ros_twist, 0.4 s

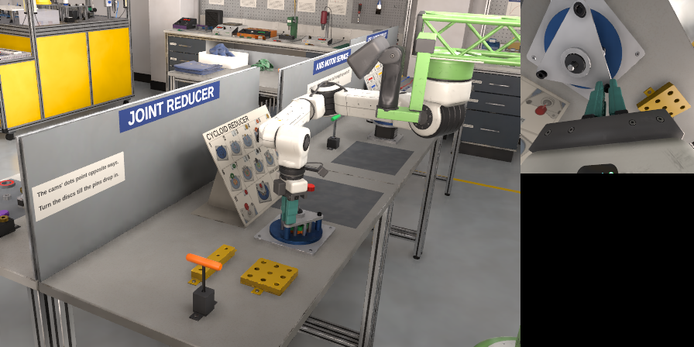R 669 140 931, 0 0 -100, -70 72 0, 12. Base. Camera 364 1418 1570, 27 -89 -36, -95 -31 4

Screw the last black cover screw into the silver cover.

twist: {linear: {x: -0.001, y: 0.004, z: 0.000}, angular: {x: -0.01, y: 0.00, z: -2.26}}
gripper: {position: 0.000}
cmd_vel: {linear: {x: 0.000, y: 0.000}, angular: {z: 0.000}}
